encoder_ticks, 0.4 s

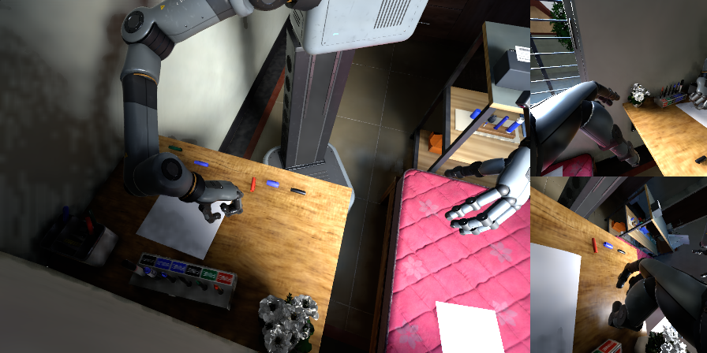R joints -18 69 0 91 -73 74 48, 394 -402 102, 36 2 -93, -31 94 -11, 14, tips 18 25 108, 26 67 109, 6 44 75, -13 40 67. L joints 60 75 -80 106 -34 21 151, 522 45 265, -21 -60 -77, -83 52 -18, 96, tips 17 13 122, 29 -106 123, 6 -107 125, -18 -107 121. Torso joints 682. Base. Camera 686 -356 754, -50 10 -86, 21 98 -1
1845,2830,2050,3084,1217,2886,2597,14,18,25,108,26,67,109,6,44,75,-13,40,67,2734,2896,1138,3253,1665,2284,3770,96,17,13,122,29,-106,123,6,-107,125,-18,-107,121,682,0,0,2048

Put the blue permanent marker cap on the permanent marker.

1969,2841,1877,3177,1113,2953,2783,14,17,25,107,26,67,109,6,44,74,-13,40,66,2734,2896,1138,3252,1665,2284,3769,96,17,13,122,29,-106,124,6,-107,125,-18,-107,121,682,0,0,2048
